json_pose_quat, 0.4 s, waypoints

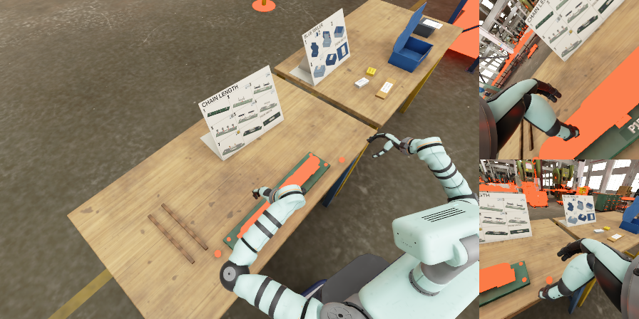R 468 -353 1051, 37 53 -76, 82 -57 0, 67, tips 12 -1 104, 18 79 105, 3 79 105. L 524 130 978, 1 1 -100, -97 -25 -1, 62, tips 13 -2 104, 18 -76 105, 3 -77 105. Base. Camera 169 466 1916, 50 -31 -81, -53 -85 0
{"right": {"position": [0.468, -0.353, 1.051], "rotation": [0.158, -0.832, -0.435, -0.306], "gripper": 0.067, "thumb": [0.012, -0.001, 0.104], "index": [0.018, 0.079, 0.105], "middle": [0.003, 0.079, 0.105]}, "left": {"position": [0.524, 0.130, 0.978], "rotation": [0.007, -0.789, 0.614, 0.000], "gripper": 0.062, "thumb": [0.013, -0.002, 0.104], "index": [0.018, -0.076, 0.105], "middle": [0.003, -0.077, 0.105]}, "base": [0.000, 0.000, 0.000]}

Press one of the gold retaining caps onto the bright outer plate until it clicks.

{"right": {"rotation": [0.158, -0.832, -0.435, -0.305], "gripper": 0.068, "middle": [0.004, 0.079, 0.105]}, "left": {"position": [0.498, 0.291, 0.969], "rotation": [0.005, -0.803, 0.596, 0.002], "index": [0.018, -0.077, 0.105], "middle": [0.003, -0.076, 0.105]}}
